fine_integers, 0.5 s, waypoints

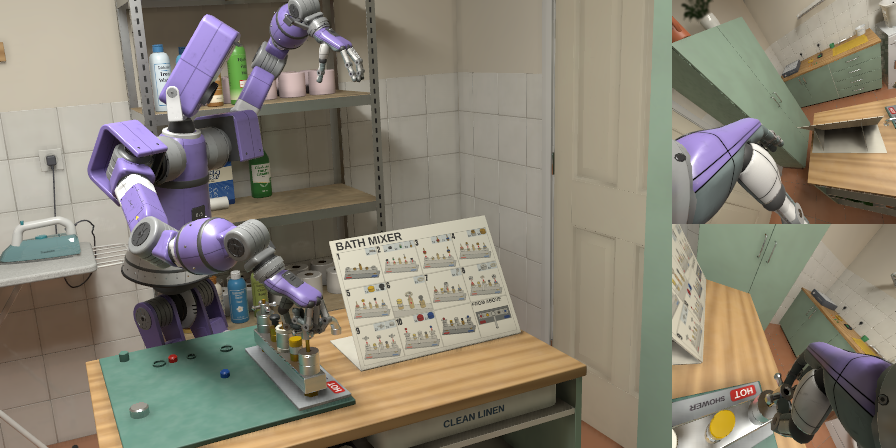R 636 -343 151, 0 0 -100, 98 18 0, 8, tips 17 30 107, 18 62 109, 6 44 66, -10 42 59. L 348 279 616, 0 0 -100, -100 0 0, 96, tips 15 12 123, 21 -106 124, 4 -106 125, -13 -107 122. Base. Camera 1436 -1414 704, -54 81 -24, 84 54 -7
63637,-34283,15088,20055,24172,-17,804,1743,3006,10664,1795,6246,10855,641,4375,6608,-990,4173,5902,34849,27915,61611,22207,-22214,-1,9600,1501,1199,12308,2111,-10566,12423,400,-10620,12530,-1256,-10690,12154,0,0,0

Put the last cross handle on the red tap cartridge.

63596,-34258,12495,20058,24177,-22,420,1716,3187,10553,1872,5771,10634,641,4374,6619,-992,4171,5911,34843,27918,61611,22207,-22213,0,9600,1500,1199,12308,2112,-10565,12424,401,-10619,12530,-1256,-10691,12154,8,10,0
